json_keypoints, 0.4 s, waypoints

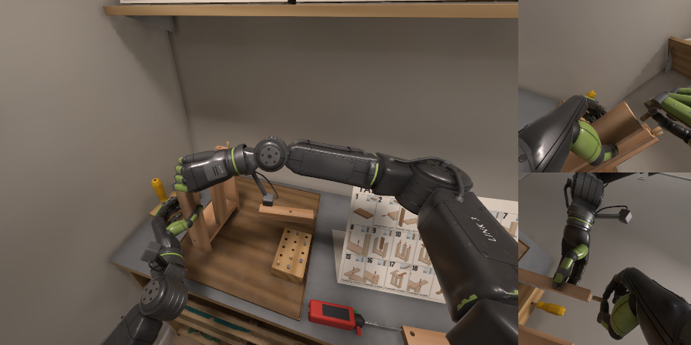R 526 66 316, 73 54 -42, -57 82 8, 0, tips 17 38 106, 19 56 108, 6 43 67, -10 41 61, -22 40 55. L 524 80 226, 79 -61 0, -61 -79 0, 53, tips 15 -13 124, 22 -81 125, 4 -81 125, -12 -82 122, -27 -76 109. Base. Head -13 38. Camera 107 -19 632, 77 -17 -61, -22 -98 0
{"right": {"points": [438.8, 1.2, 366.7, 531.5, 58.2, 315.3, 520.1, 74.6, 316.8], "thumb": [17.0, 38.0, 106.2], "index": [18.6, 56.0, 107.9], "middle": [6.5, 43.4, 67.3], "ring": [-9.9, 40.9, 60.6], "little": [-21.6, 40.2, 55.0]}, "left": {"points": [428.4, 152.8, 225.6, 501.4, 50.8, 225.5, 545.9, 108.9, 225.7], "thumb": [14.8, -12.9, 124.4], "index": [21.6, -80.9, 125.3], "middle": [4.4, -81.4, 125.2], "ring": [-12.3, -81.7, 122.3], "little": [-27.3, -75.6, 109.1]}, "base": [0.0, 0.0, 0.000], "head": [-0.222, 0.659]}

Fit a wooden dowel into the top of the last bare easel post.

{"right": {"points": [438.5, 2.0, 363.6, 531.2, 59.1, 312.1, 519.8, 75.5, 313.6], "thumb": [17.7, 40.6, 104.7], "index": [19.0, 53.6, 106.6], "middle": [6.4, 43.5, 67.5], "ring": [-10.0, 41.4, 60.1], "little": [-21.0, 40.3, 54.6]}, "left": {"points": [429.1, 153.9, 225.8, 506.0, 57.3, 225.3, 541.9, 103.6, 225.0], "thumb": [17.0, -65.0, 104.4], "index": [20.4, -49.4, 116.3], "middle": [4.1, -64.0, 121.2], "ring": [-12.1, -73.7, 121.6], "little": [-27.3, -75.9, 109.1]}, "base": [0.0, -0.1, -0.001]}
